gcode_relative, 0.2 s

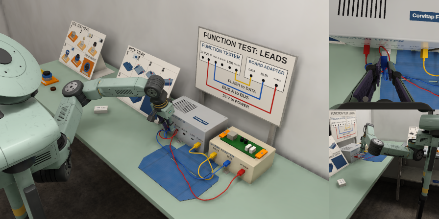R 743 -52 105, 35 1 -94, 6 -100 1, 16. Base. Camera -49 -868 909, 58 62 -53, 73 -68 0

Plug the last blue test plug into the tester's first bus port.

G91 G1 X5.5 Y3.5 Z-22.3 A0.5 B-0.3 C-1.6 S0.2
